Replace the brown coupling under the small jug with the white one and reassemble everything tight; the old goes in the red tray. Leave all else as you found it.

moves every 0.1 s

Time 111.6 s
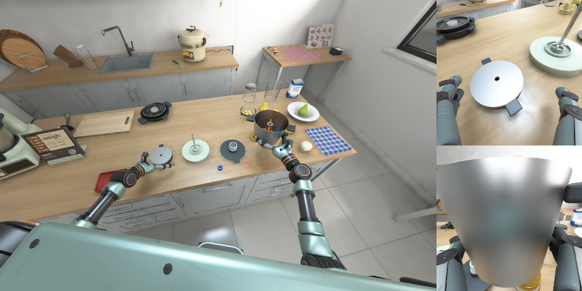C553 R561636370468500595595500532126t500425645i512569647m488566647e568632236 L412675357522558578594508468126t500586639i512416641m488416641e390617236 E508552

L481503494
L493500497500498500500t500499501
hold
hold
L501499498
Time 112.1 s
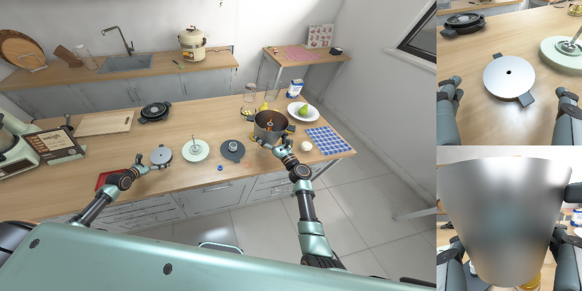C553 R561636370468500595595500532126t500425645i512569647m488566647e568632236 L407676356519558579596507472126t500586640i512416641m488416641e388615235 E508552

hold
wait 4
L501498499
hold
L501499499
hold
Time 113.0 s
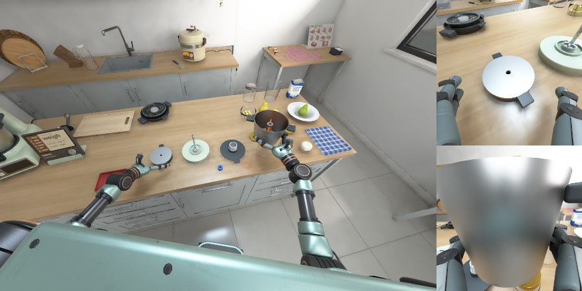C553 R561636370468500595595500532126t500425645i512569647m488566647e568632236 L407676356519558579596507472126t500585640i512416641m488416641e388615235 E508552

hold
hold
L503505508
L505512517
L507515523
L508517524
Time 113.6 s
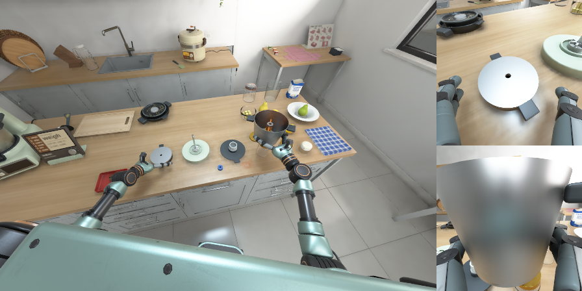C553 R561636370468500595595500532126t500425645i512569647m488566647e568632236 L409681363519558580596507472126t500585640i512416641m488416641e395620241 E508552

L507516522
L506513519
L503507511501500500500
hold
hold
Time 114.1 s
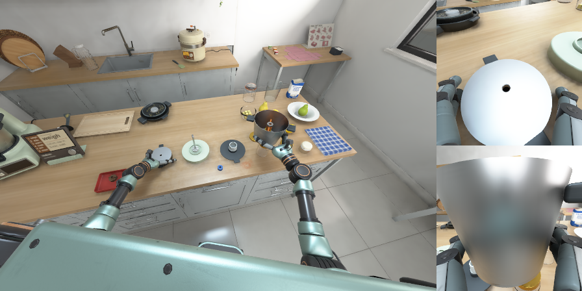C553 R561636370468500595595500532126t500425645i512569647m488566647e568632235 L411687371519557580596507472126t500585640i512416641m488416641e403624249 E508552

hold
hold
hold
Lt500489506i500509505m500508505
Lt500485506i500512506m500512506
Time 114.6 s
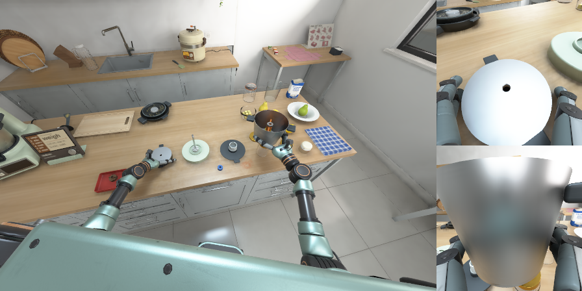C553 R561636370468500595595500532126t500425645i512569647m488566647e568632235 L411687371519557580596507472126t500581642i512419643m488419642e403624250 E508552

Li500512506m500512506
Rm500473503 Lt500491502i500510503m500512503
Lt500497500i500511501m500497499
Lt500503499i500506502m500506502
Lt500487504i500516504m500519505
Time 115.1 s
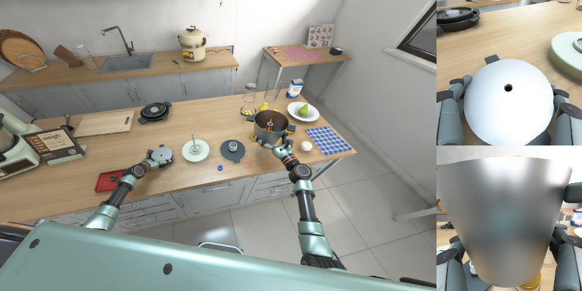C553 R561636370468500595595500532126t500425645i512569647m488566647e568632235 L411687371519557580596508472126t500573645i512431647m488427646e403624250 E508552

Lt500467506i500528506m500535507
Lt500460505i500532505m500534505
Lt500456505i500536502m500536502
Lt500456505i500537501m500538502
Lm500539502
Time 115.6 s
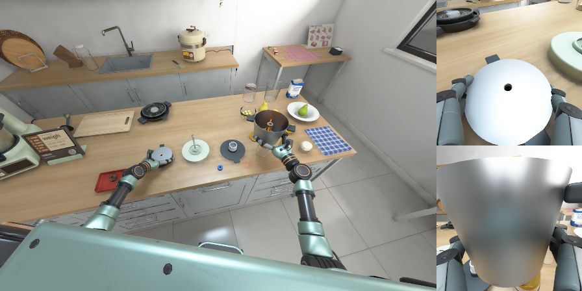C553 R561636370468500595595500532126t500425645i512569647m488566647e568632236 L411687371519557580596508472120t500569647i512432647m488430647e403625250 E508552

hold
hold
L500495498
L500491498
L500487498
L500485498i500534501m500542502
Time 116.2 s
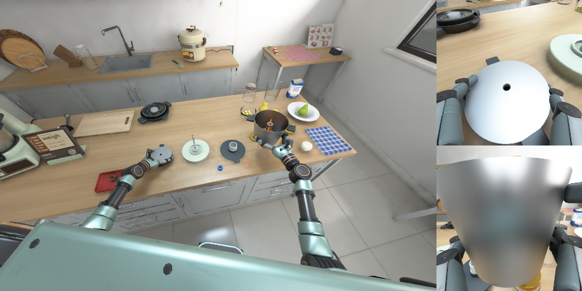C553 R561636370468500595595500532126t500425645i512569647m488566647e568632235 L411685370519557580596507472115t500567648i512440648m488429646e402624248 E508552

L501481499i500527501m500544502
L501479499
L500484498
L500492497500500500500
hold
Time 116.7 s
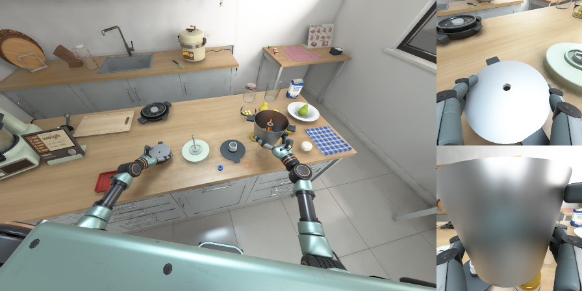C553 R561636370468500595595500532126t500425645i512569647m488566647e568632235 L411678370519557580596507472116t500567648i512440648m488430646e399622247 E508552

hold
L508484500
L516470502501500500500
L521457503
L524454502501500500500
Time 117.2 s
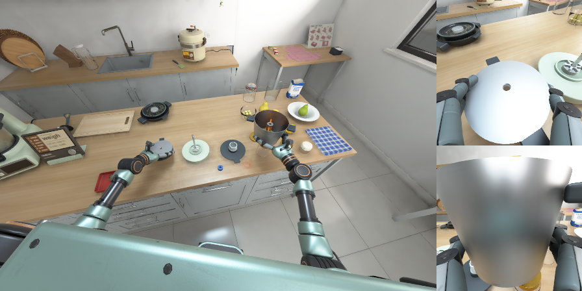C553 R561636370468500595595500532126t500425645i512569647m488566647e568632235 L417669371519557580596507472115t500567648i512440648m488430646e398622246 E508552

L526451503502500500500
L528451504
L530456504502500501500
L536460505t500460503m500545502
L543469506
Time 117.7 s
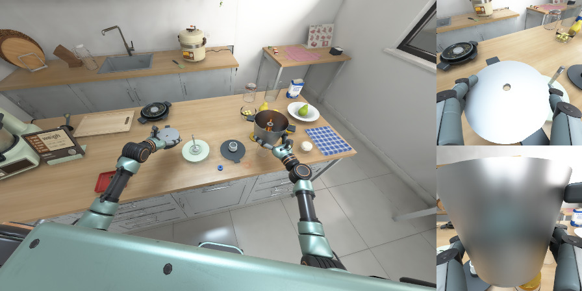C553 R561636370468500595595500532126t500425645i512569647m488566647e568632235 L433646375518555581596509473115t500567648i512440648m488430646e404624250 E508552

L548479507502501500500
L551488508
L552494508
L545499506501500500500
L535503504
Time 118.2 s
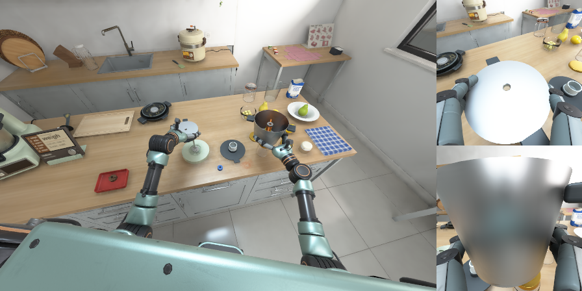C553 R561636370468500595595500532126t500425645i512569647m488566647e567632235 L458641380518554582596510472115t500567648i512440648m488430646e435632255 E508552

L519509501
L505512498
L498511497
L498506498
L499503498
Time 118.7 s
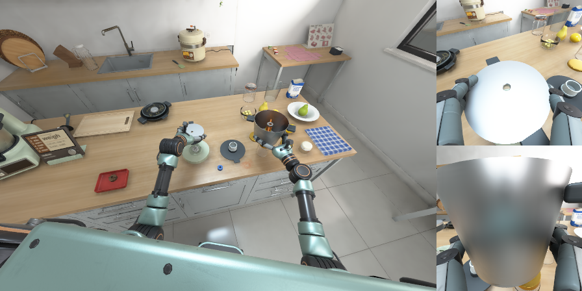C553 R561636370468500595595500532126t500425645i512569647m488566647e568632235 L463646381518553583596510472115t500567648i512440648m488430646e441632255 E508552

L500502498t500461503m500546502
L500501498
hold
hold
hold
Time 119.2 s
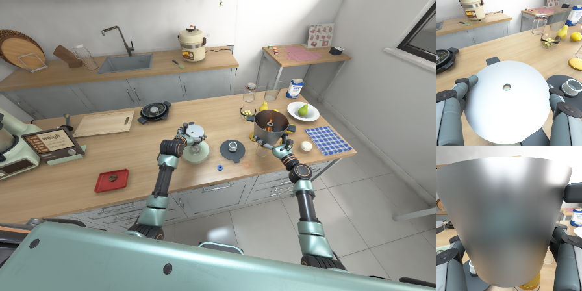C553 R561636370468500595595500532126t500425645i512569647m488566647e568632235 L463648381519553583596510472115t500567648i512440648m488430646e441632254 E508552

hold
hold
L499497497
Lm500547502
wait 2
L499501498501500500500
Rt500546506m500474503 L499506498
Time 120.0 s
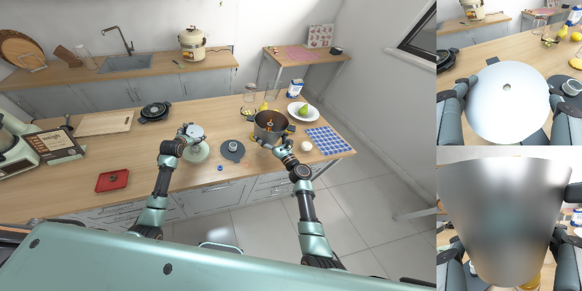C553 R561636370468500595595500532126t500425645i512569647m488566647e568632235 L462649381519553583596510472115t500567648i512440648m488430646e441632254 E508552

L499508497
L500507497
L500504498
Li500526501m500548501
hold
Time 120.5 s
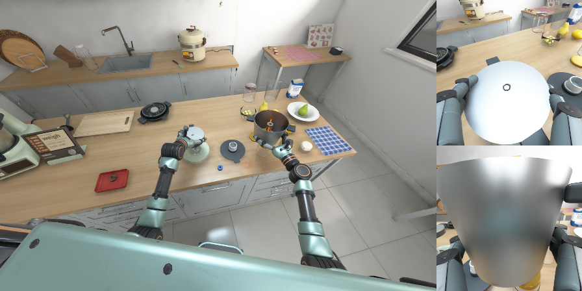C553 R561636370468500595595500532126t500425645i512569647m488566647e568632235 L463652381519553583596510472115t500567647i512440648m488430646e441632253 E508552

hold
L499511498
L499525498
L500537498
L500537499
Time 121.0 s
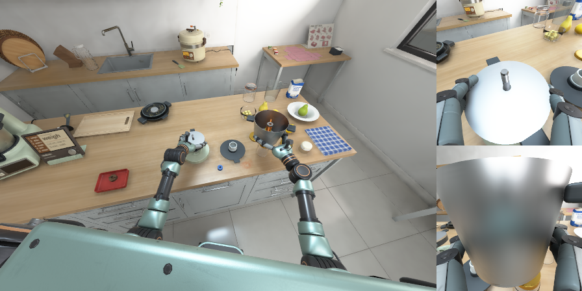C553 R561636370468500595595500532126t500425645i512569647m488566647e568632235 L463664381519553583596510472115t500568647i512440648m488430646e441633253 E508552

L500537498
L499532498
L500520497
L500512497t500462504m500548502
L501507498
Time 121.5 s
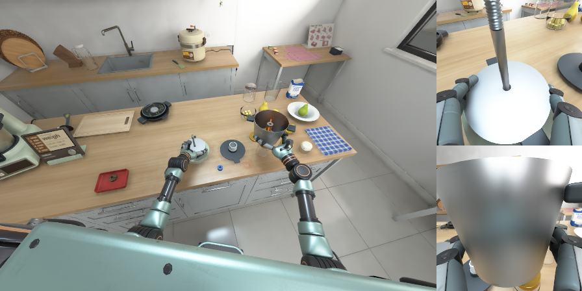C553 R561636370468500595595500532126t500425645i512569647m488566647e568632235 L463678380519553583596510472116t500568647i512440648m488430646e441632253 E508552

L500505498
hold
L500501498t500461503i500525501m500549501
hold
hold
L501500499500499500500t500481504i500513501m500525504
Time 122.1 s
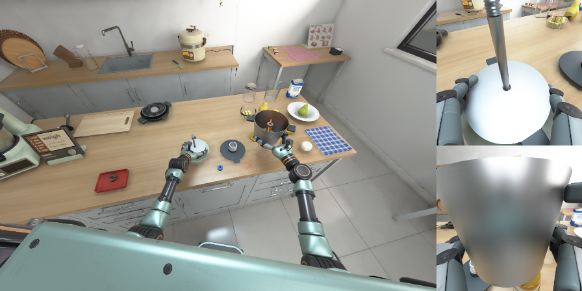C553 R561636370468500595595500532126t500425645i512569647m488566647e568632235 L463679380518552583596510473116t500568647i512440648m488430646e441632254 E508552

Lt500501500i500501500m500500501
L500499498499499499500t500502500i500499500m500499500
Lt500503500i500497500m500498500
Lt500503500i500496500m500498500
L499499497500500500500t500508497i500487498m500494498
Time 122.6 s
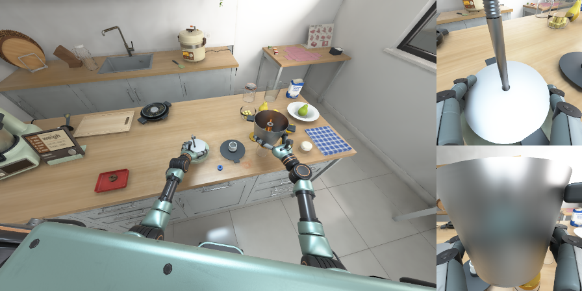C553 R561636370468500595595500532126t500425645i512569647m488566647e567632235 L463679381517553583596510474123t500572647i512437648m488426645e441632254 E508552

L496493489t500516491i500478493m500488494
L493486479500501500500t500511494i500476491m500488494
L491479471t500506496i500487494m500494497
L490476467500501500500i500497498m500499500
L491479471i500503501m500502501
